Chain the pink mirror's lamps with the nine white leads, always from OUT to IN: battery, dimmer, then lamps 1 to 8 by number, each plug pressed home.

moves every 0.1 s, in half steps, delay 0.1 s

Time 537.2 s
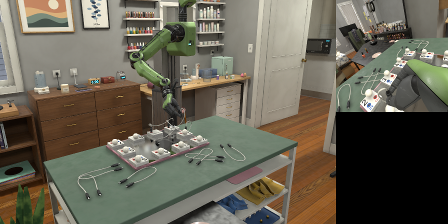C517 R512608596565567464446507416000t513536624i516558625m506544566r490542559e448545683

Rt502506498i501496499
hold
hold
hold
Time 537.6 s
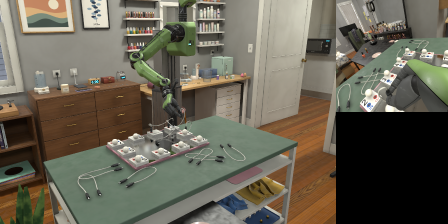C517 R512608596565567464446507416000t513537624i516559625m506544566r490542559e448545683

R500522500503514497500
R501544502506528495500
R503552503509530495500t501506498i501494498
R504540502509524498500i500495499
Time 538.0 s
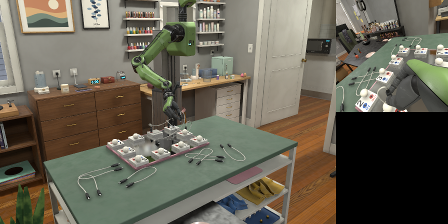C517 R512614596562567458436511424000t513537624i516559625m506544566r490542559e451552686

R504524502506514501500
R503508500503506500500t500505499
Ri501494498
hold
